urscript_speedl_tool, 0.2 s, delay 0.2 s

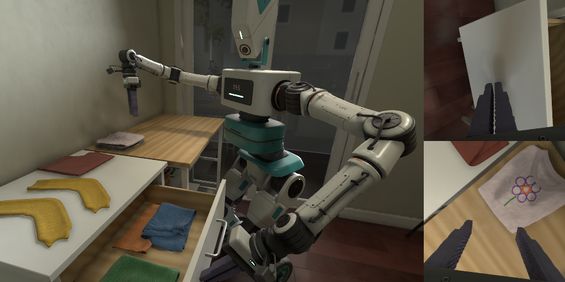R -373 231 1005, 4 99 -9, -50 10 86, 75. L 2 504 379, -68 72 16, -70 -69 17, 4. Base. Camera 1163, 1 34 94, 100 -3 0

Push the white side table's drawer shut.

speedl(in_tool([0.000, 0.000, 0.000, 0.00, 0.00, 0.00]), a=5) # right
rq_move(107) # right
speedl(in_tool([0.002, 0.052, 0.051, 0.00, 0.00, 0.00]), a=5) # left
rq_move(241) # left
set_base([0.000, 0.000, 0.00])
